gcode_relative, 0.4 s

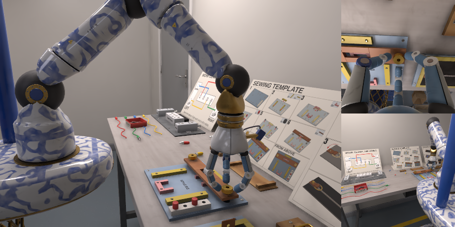R 482 -214 55, 0 0 -100, -46 -89 0, 35, tips 0 -25 146, 24 12 147, -21 13 146. Base. Camera 177 -697 360, 31 93 -22, 95 -32 0

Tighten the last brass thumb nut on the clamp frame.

G91 G1 X2.8 Y47.0 Z62.1 A0.0 B0.0 C0.0 S64.4
M100 (thumb) 0.0 -15.6 0.1
M100 (index) 12.8 8.9 0.0
M100 (middle) -13.5 7.2 0.9
